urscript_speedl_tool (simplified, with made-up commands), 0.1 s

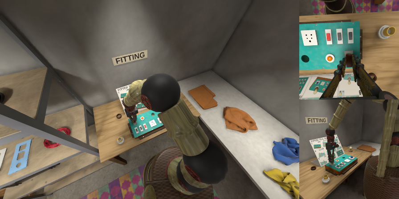R -138 816 384, 0 100 0, -91 0 -41, 19. Base. Camera 914, 0 80 60, 100 0 0

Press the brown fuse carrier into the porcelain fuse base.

speedl(in_tool([0.000, 0.000, 0.000, 0.00, 0.00, 0.00]), a=5)
rq_move(238)
set_base([0.000, 0.000, 0.00])
